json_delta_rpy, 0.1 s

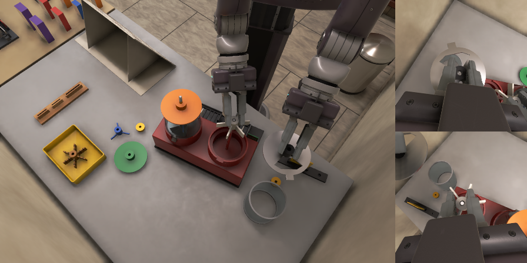R 434 -4 1092, 65 27 -71, 38 -93 0, 22. L 496 125 1132, 70 -10 -70, -14 -99 0, 21. Base. Camera 756 -5 1667, -42 -12 -90, -27 96 0

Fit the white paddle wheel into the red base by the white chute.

{"right": {"position": {"x": 0.5, "y": -0.1, "z": -21.3}, "grip": 0.13}, "left": {"grip": 0.13}}
